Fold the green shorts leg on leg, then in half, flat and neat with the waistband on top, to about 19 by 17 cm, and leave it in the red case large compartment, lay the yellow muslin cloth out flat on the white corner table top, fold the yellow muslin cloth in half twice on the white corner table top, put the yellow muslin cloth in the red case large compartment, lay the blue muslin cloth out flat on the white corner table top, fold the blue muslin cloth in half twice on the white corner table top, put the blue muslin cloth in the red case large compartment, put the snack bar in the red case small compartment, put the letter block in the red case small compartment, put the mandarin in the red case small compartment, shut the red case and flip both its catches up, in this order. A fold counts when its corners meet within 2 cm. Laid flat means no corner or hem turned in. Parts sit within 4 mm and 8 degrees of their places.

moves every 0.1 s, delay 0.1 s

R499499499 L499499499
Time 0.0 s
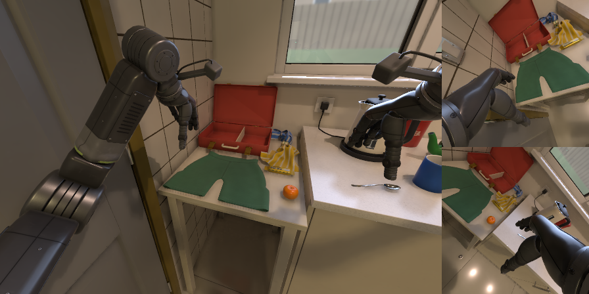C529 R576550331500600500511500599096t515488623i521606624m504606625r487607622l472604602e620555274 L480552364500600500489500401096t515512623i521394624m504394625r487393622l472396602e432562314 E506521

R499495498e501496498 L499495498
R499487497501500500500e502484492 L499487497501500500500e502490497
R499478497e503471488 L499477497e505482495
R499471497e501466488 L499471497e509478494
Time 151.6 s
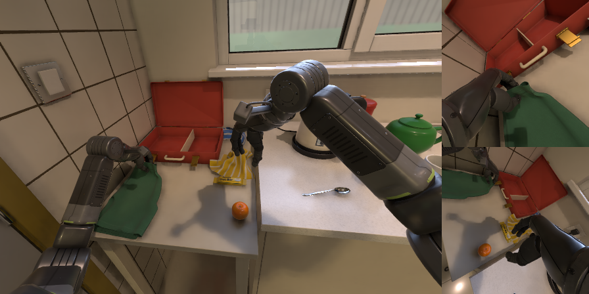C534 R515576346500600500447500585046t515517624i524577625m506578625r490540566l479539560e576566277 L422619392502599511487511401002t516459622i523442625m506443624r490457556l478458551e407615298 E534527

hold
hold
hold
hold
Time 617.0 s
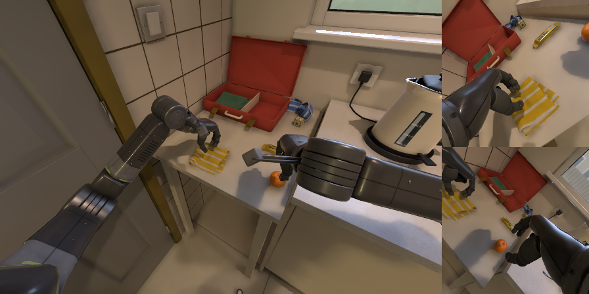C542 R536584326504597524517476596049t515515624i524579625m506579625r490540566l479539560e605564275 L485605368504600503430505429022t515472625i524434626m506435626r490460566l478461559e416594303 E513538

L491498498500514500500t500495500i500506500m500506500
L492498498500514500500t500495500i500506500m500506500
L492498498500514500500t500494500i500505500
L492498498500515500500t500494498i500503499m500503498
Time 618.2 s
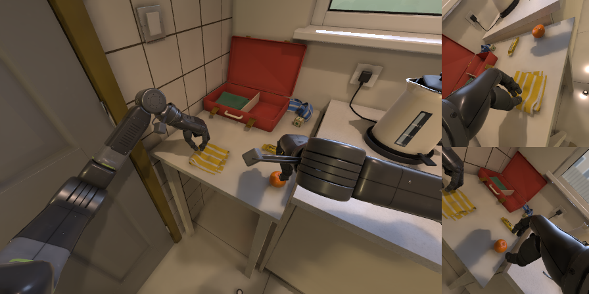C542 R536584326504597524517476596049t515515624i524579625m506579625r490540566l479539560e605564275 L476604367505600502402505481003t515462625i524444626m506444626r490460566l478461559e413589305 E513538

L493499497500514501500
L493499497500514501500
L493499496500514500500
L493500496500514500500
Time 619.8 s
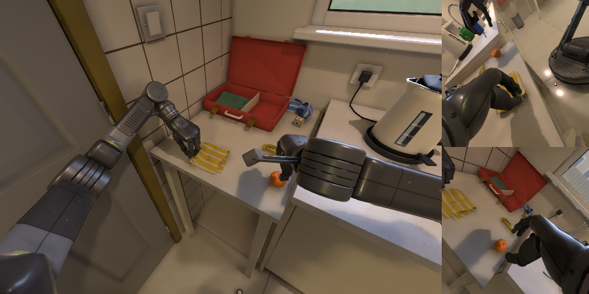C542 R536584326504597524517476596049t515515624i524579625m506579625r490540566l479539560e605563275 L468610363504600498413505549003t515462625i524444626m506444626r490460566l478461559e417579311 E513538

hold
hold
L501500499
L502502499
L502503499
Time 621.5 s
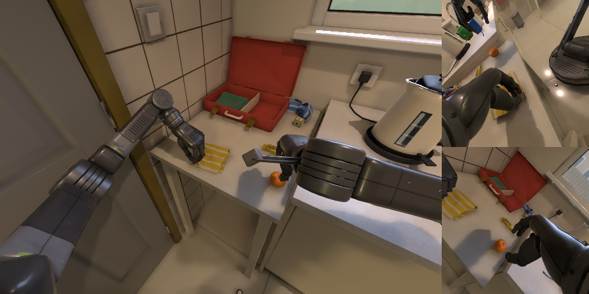C542 R536584326504597524517476596049t515515624i524579625m506579625r490540566l479539560e605564275 L471614361504600498413505548003t515462625i524444626m506444626r490460566l478461559e417582310 E513538

L503501497
L504501497
L504501497
hold
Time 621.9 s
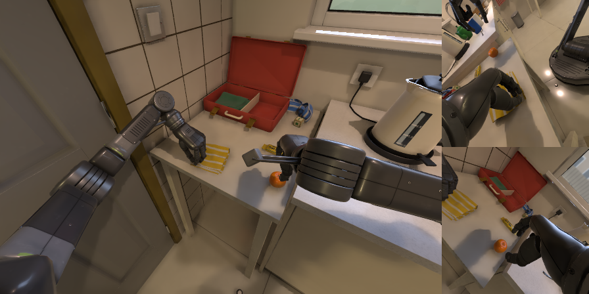C542 R536584326504597524517476596049t515515624i524579625m506579625r490540566l479539560e605564275 L473615361504600498413505549003t515462625i524444626m506444626r490460566l478461559e418583310 E513538

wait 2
Lt500500499
L501500499
L501501499
L500501498
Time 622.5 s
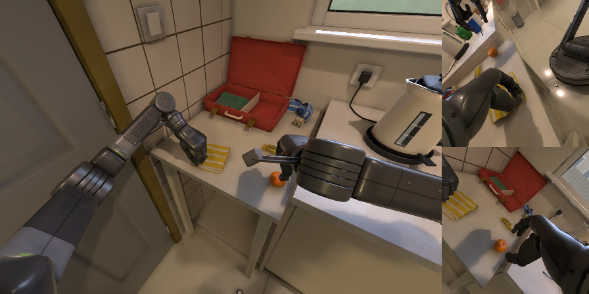C542 R536584326504597524517476596049t515515624i524579625m506579625r490540566l479539560e605564275 L473616360505600498413505549003t515463624i524444626m506444625r490460566l478461559e418583310 E513538

L500501498
L500502499t500499501m500499500
hold
L500501499
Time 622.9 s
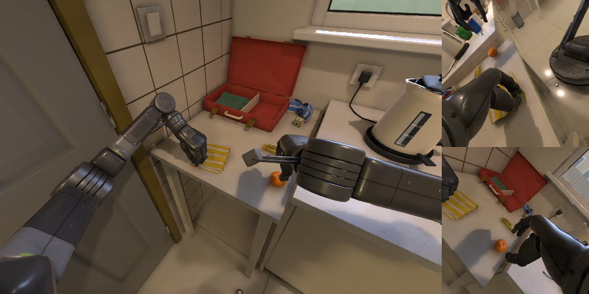C542 R536584326504597524517476596049t515515624i524579625m506579625r490540566l479539560e605564275 L473616361505600498413505548002t515462625i524444626m506444625r490460566l478461559e418583310 E513538

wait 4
Lt500501500
L501501498499500500500t500501499
hold
hold
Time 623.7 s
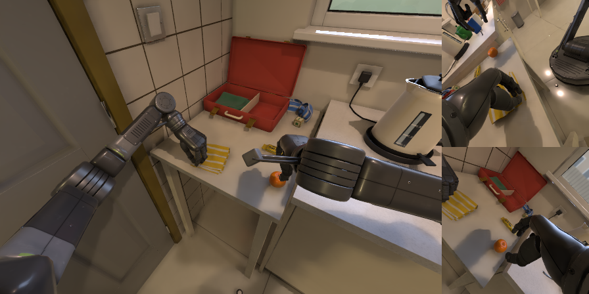C542 R536584326504597524517476596049t515515624i524579625m506579625r490540566l479539560e605564275 L473616360504600497413505548003t515463624i524444626m506444625r490460566l478461559e418583310 E513538

hold
hold
L500500499
hold
hold
Lt500500501
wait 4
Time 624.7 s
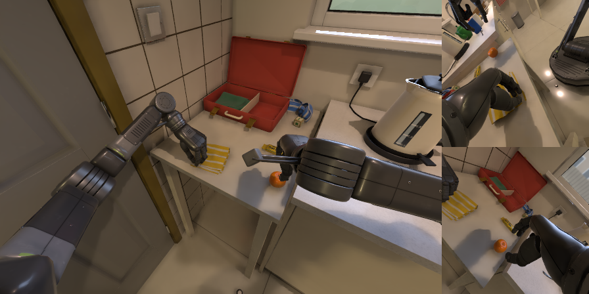C542 R536584326504597524517476596049t515515624i524579625m506579625r490540566l479539560e605564275 L473616360504600497413505548003t515462625i524444626m506444625r490460566l478461559e418583310 E513538

L501498499
L501495499
L500490499
L500487499
L500487499500496500500
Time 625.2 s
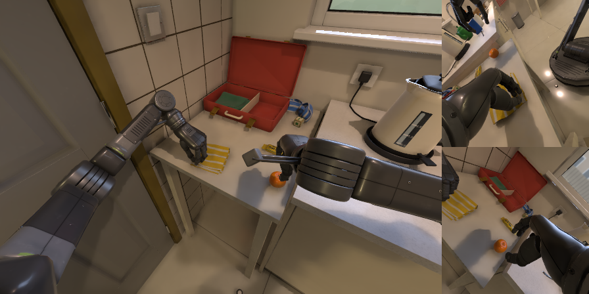C542 R536584326504597524517476596049t515515624i524579625m506579625r490540566l479539560e605564275 L473613360504600497413505548003t515463625i524444626m506444625r490460566l478461559e418582310 E513538

L501490499500492500500
L501492500500488500500
L502493501500486500500t500502500i500498500m500498500
L503493501500485500500t500507500i500492500m500493500
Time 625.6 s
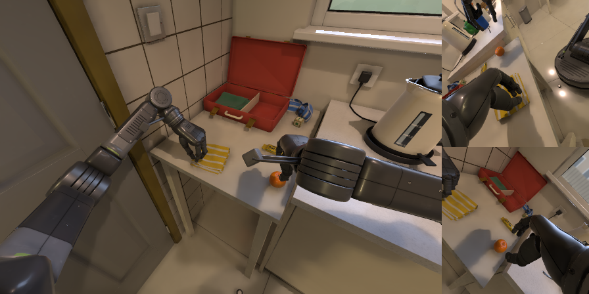C542 R536584326504597524517476596049t515515624i524579625m506579625r490540566l479539560e605564275 L474609361505600498406505533006t515464625i524443626m506442625r490460566l478461559e415582309 E513538

L504494501500486500500t500513500i500487500m500488500
L504494502501486500500t500516500i500484500m500485500
L505494503501486500500m500489500
L505495503500485500500
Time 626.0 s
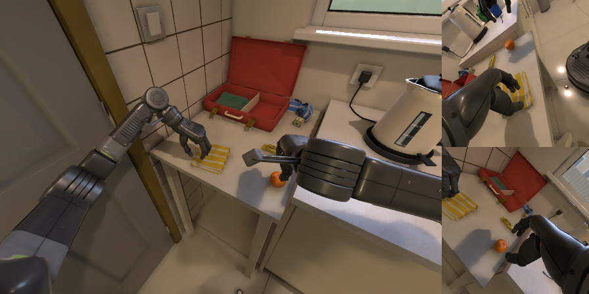C542 R536584326504597524517476596049t515515624i524579625m506579625r490540566l479539560e605564275 L475608362505600499401505516036t515479625i524427626m506428625r490460566l478461559e412584307 E513538

L505496503500485500500
L505496503500486500500
L505496503500486500500
L505496503500486500500
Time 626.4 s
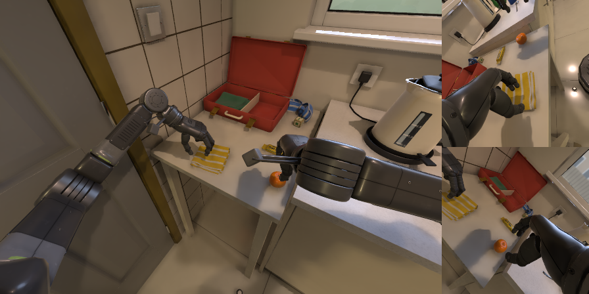C542 R536584326504597524517476596049t515515624i524579625m506579625r490540566l479539560e605564275 L477606364505600500400505495040t515481625i524426626m506426625r490460566l478461559e410585306 E513538

L505497502501486500500
L505496502501486500500
L505496502500485500500
L505496503500485500500
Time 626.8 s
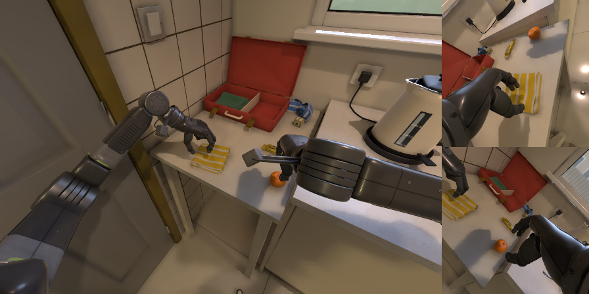C542 R536584326504597524517476596049t515515624i524579625m506579625r490540566l479539560e605564275 L479605365505600501403505475040t515481625i524426626m506426625r490460566l478461559e409586305 E513538

L505497502500486500500
L505497502501486500500
L505497502501486500500
L505497502500486500500
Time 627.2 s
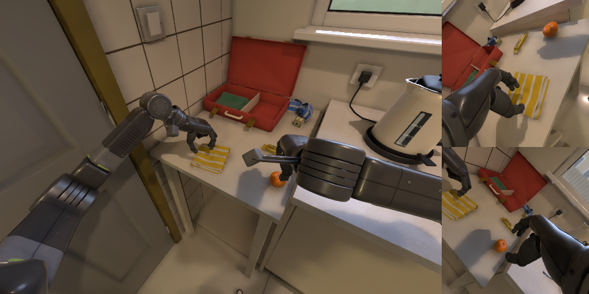C542 R536584326504597524517476596049t515515624i524579625m506579625r490540566l479539560e605564275 L481605367505600502410505456040t515481625i524426626m506426625r490460566l478461559e408586304 E513538

L506497502500486500500
L506497502500486500500
L506497502500486500500
L506497503500485500500
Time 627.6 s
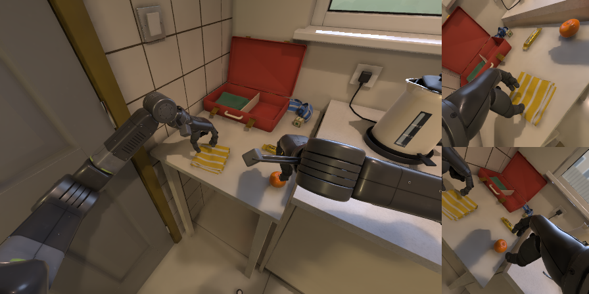C542 R536584326504597524517476596049t515515624i524579625m506579625r490540566l479539560e605564275 L483604368504600503421505439040t515481625i524426626m506426625r490460566l478461559e409587304 E513538

L506498502501486500500
L506498502501487501500
L505499502500488501500e504499503
L504498501500490500500
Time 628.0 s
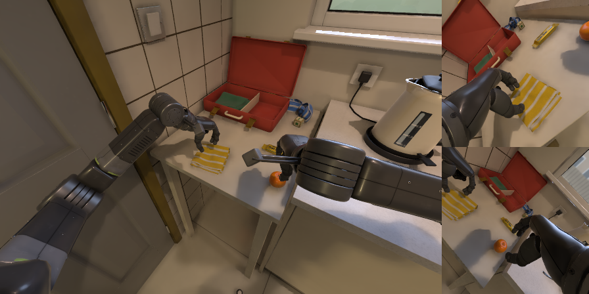C542 R536584326504597524517476596049t515515624i524579625m506579625r490540566l479539560e605564275 L485604369503600504434505425040t515481625i524426626m506426625r490460566l478461559e412587305 E513538

L503498501500492500500
hold
hold
hold
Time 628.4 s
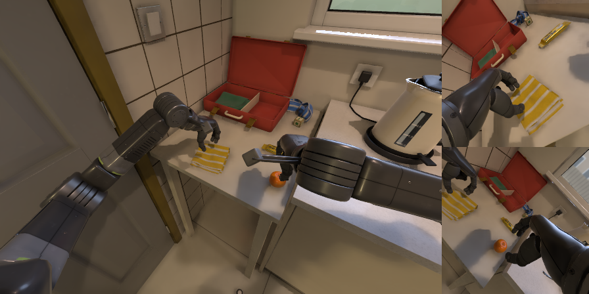C542 R536584326504597524517476596049t515515624i524579625m506579625r490540566l479539560e605564275 L486603370503600504439505421040t515481625i524426626m506426625r490460566l478461559e412587305 E513538

L504499499499499501500
L509499499498497502500
L514499500496495502500
L516498500495493503500
L518499500493493504500
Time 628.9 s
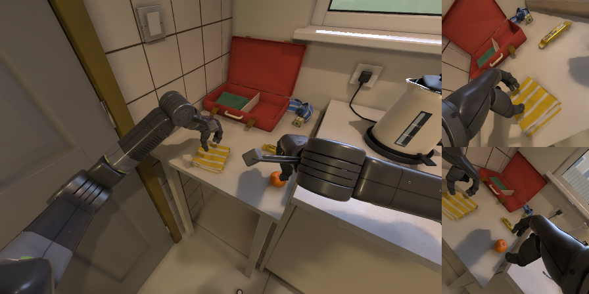C542 R536584326504597524517476596049t515515624i524579625m506579625r490540566l479539560e605564275 L490603370500600498444499417040t515481625i524426626m506426625r490460566l478461559e419586309 E513538

L518499500493492504500
L516499500493492504500
L513499500493492504500
L511499500493492504500
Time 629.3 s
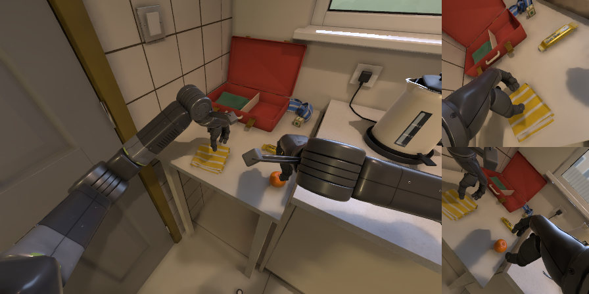C542 R536584326504597524517476596049t515515624i524579625m506579625r490540566l479539560e605564275 L496604370495599489453488413040t515481625i524426626m506426625r490460566l478461559e428583313 E513538

L509500500493492504500
L506500500493492504500
L503500500494493504500
L501503499496496502500
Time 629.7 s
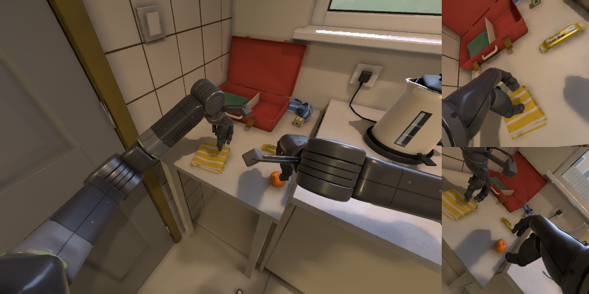C542 R536584326504597524517476596049t515515624i524579625m506579625r490540566l479539560e605564275 L499604370492597478464477410040t515481625i524426626m506426625r490460566l478461559e436580315 E513538

L500506499
L500508499
L499507498
L499505497
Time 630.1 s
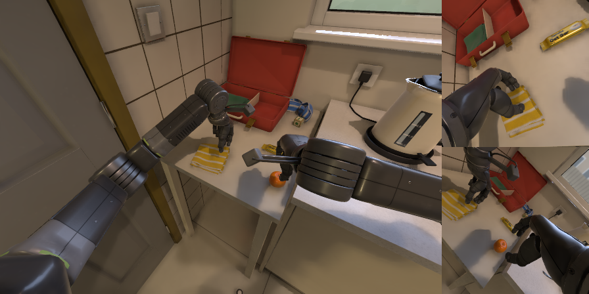C542 R536584326504597524517476596049t515515624i524579625m506579625r490540566l479539560e605564275 L499607370491597476466474409040t515481625i524426626m506426625r490460566l478461559e436581315 E513538

L499502496
L499500496
L498500496
L498501496
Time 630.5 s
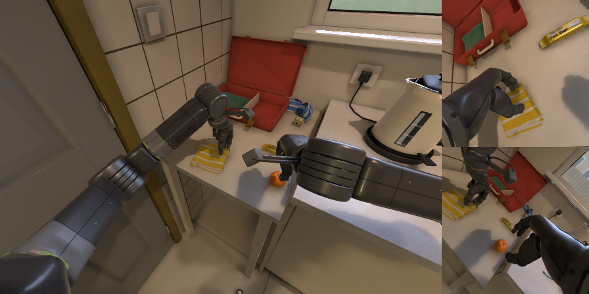C542 R536584326504597524517476596049t515515624i524579625m506579625r490540566l479539560e605564275 L499608369491597476466474410040t515481625i524426626m506426625r490460566l478461559e435583314 E513538

L498502496
L498502495
L499502495
L499503496
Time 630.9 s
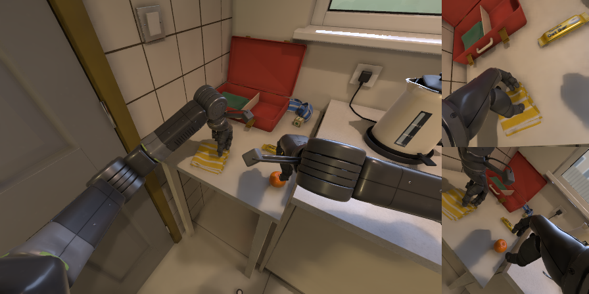C542 R536584326504597524517476596049t515515624i524579625m506579625r490540566l479539560e605564275 L498609367491597476466474409040t515481625i524426626m506426625r490460566l478461559e434584314 E513538

L499504496
L499504496
L499504497
L499504497
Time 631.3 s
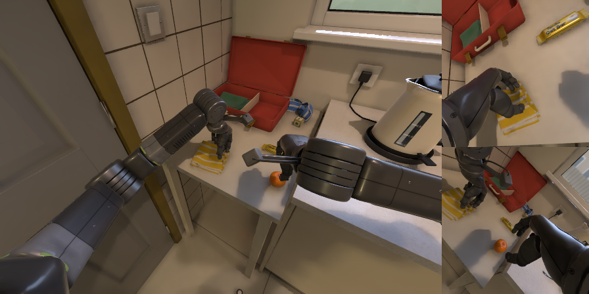C542 R536584326504597524517476596049t515515624i524579625m506579625r490540566l479539560e605564275 L498611366491597476466474409040t515481625i524426626m506426625r490460566l478461559e433585313 E513538

L499504497
L499503497
L499502498
L500501499
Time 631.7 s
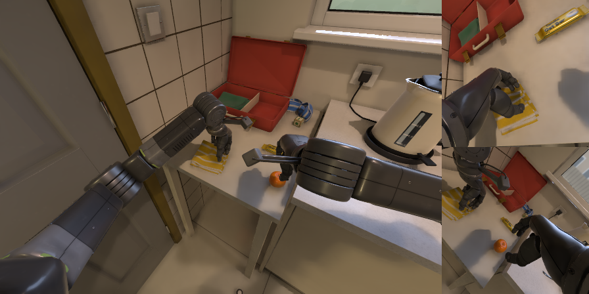C542 R536584326504597524517476596049t515515624i524579625m506579625r490540566l479539560e605564275 L497613365491597476466474410040t515481625i524426626m506426625r490460566l478461559e432586312 E513538

hold
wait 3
L499499499
L499500499m500499500
L499501498
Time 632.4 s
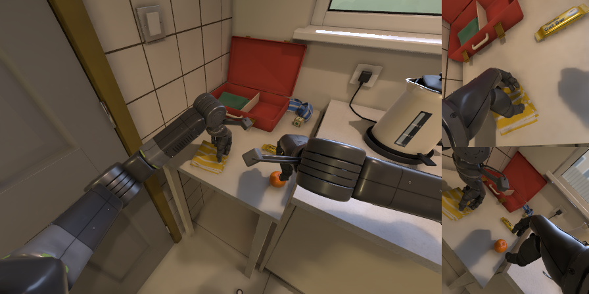C542 R536584326504597524517476596049t515515624i524579625m506579625r490540566l479539560e605564275 L497613365491597476466474409040t515481625i524426626m506426625r490460566l478461559e432586312 E513538

L500502498
L500502498
L500502498
L499502498m500499501
hold
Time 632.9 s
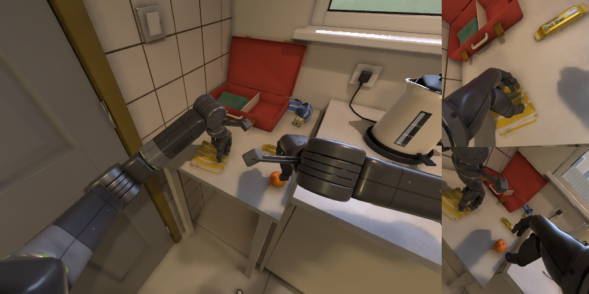C542 R536584326504597524517476596049t515515624i524579625m506579625r490540566l479539560e605564275 L497614365492597476466475409040t515481625i524426626m506426625r490460566l478461559e432587312 E513538

hold
hold
hold
Li500500499
Lm500498501
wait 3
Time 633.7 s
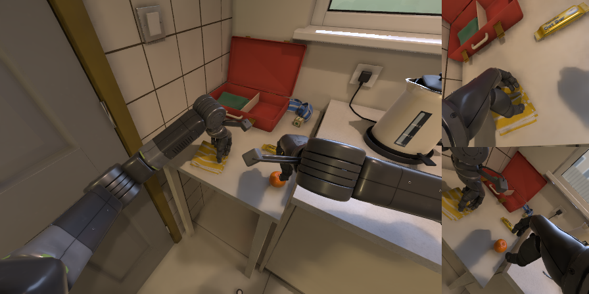C542 R536584326504597524517476596049t515515624i524579625m506579625r490540566l479539560e605564275 L497614365492597476466475409040t515481625i524425625m506426625r490460566l478461559e432587312 E513538

Li501499501
hold
L499502499
hold
Lm500497501
hold
Li500499500
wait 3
L500502499499500501500t500497499i499500500m500499500
L500501499498500502500t501491498i499504499m500503499r500500499l501500499
L500501500496500502500t501485497i499507499m500506498r500500497l501500497
L500501501495500502500t501484497i500508499m500508498
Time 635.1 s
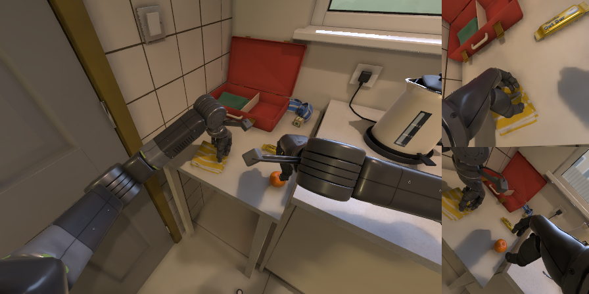C542 R536584326504597524517476596049t515515624i524579625m506579625r490540566l479539560e605564276 L497614365490596475466473410032t515475623i523428625m506428624r490460565l479461559e433586313 E513538

L501500502495500502500t501488497i500506499m500506499r500500497l500500497
L501500502495500502500t501492498i500505499m500505499r500500497
L501500503496500501500t500495499i500504500m500504500r500500497l500500498
L501501503497500501500t500496500i500504500m500504500r500500497l501499498
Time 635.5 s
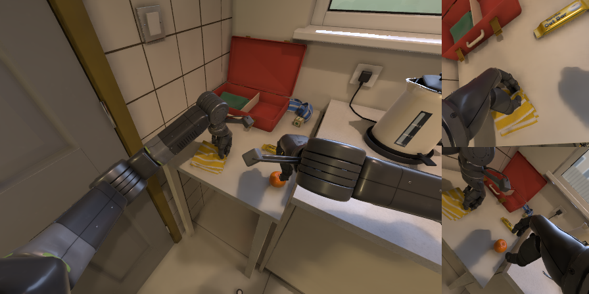C542 R536584326504597524517476596049t515515624i524579625m506579625r490540566l479539560e605564275 L498615366488594468467466412009t517460620i523437623m506436623r490460561l479460555e437584314 E513538

L501501502t500497500i500503500m500504500r500500497l501499498
L501502501t500496500i500504500m500504500l500499498
L500501500503500499500t500496499m500504500r500499498l500500498
L499501498508500497500i500502500l500499498
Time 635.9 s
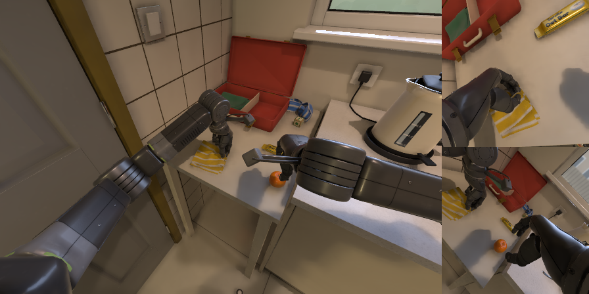C542 R536584326504597524517476596049t515515624i524579625m506579625r490540566l479539560e605564275 L498615367487593467468464412001t516457621i523442623m506441623r491460558l479459553e438584314 E513538

L499502497512500495500t500498499m500501500l500499500
L499502496514500495500t499503501i500498501m500498501r499500503l500500503
L498502496513500495500t499511503i501494502m500494502r499498505l501502507
L498502496512500495500t499513503i501492502m500493502r500501507l500501504
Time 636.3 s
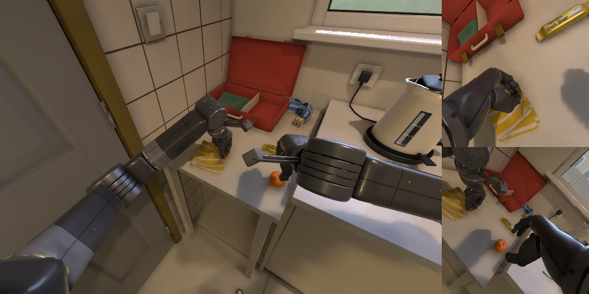C542 R536584326504597524517476596049t515515624i524579625m506579625r490540566l479539560e605564275 L498616367493598482466481408002t516460622i523443623m506442623r490459559l479459554e430589311 E513538

L498502496512500496500t499514503i501490502m500490503r500501504
L499503496511500496500t500511502i501489502m500490503r500501503l500500502
L499503496509500497500t500509500i501489501m500490502r500500502l500500502
L498503495507500497500t500507500i500490501m500490502
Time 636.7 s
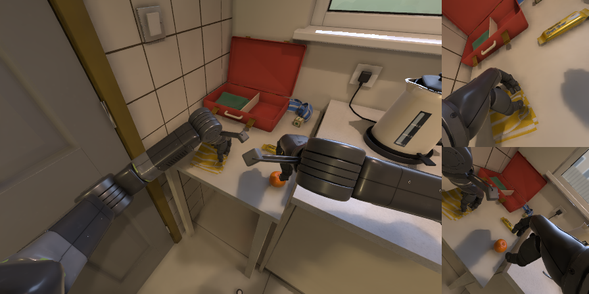C542 R536584326504597524517476596049t515515624i524579625m506579625r490540566l479539560e605564276 L498616367499600498465498406025t515475625i524434625m506435624r490460565l478460558e425593307 E513538

L498503495504500498500t500507500i500491501m500490502l500501501
L498502496t500507500i500494500m500492501
L498502496t501510500i500495499m500492500
L498502496t501510500
